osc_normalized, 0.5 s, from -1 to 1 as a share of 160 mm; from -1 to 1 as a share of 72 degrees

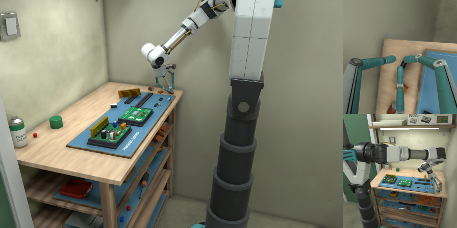R 405 -618 27, -25 -51 -82, 36 74 -57, 18, tips 0 -17 199, 12 8 199, -13 8 199. Base. Camera 17 828 567, 23 -88 -42, -96 -27 3

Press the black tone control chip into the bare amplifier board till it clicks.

[-0.021, -0.036, 0.010, 0.253, -0.124, 0.000, 0.41, 0.000, -0.016, -0.002, 0.022, 0.008, 0.001, -0.019, 0.007, 0.000, 0.000, 0.000, 0.000]
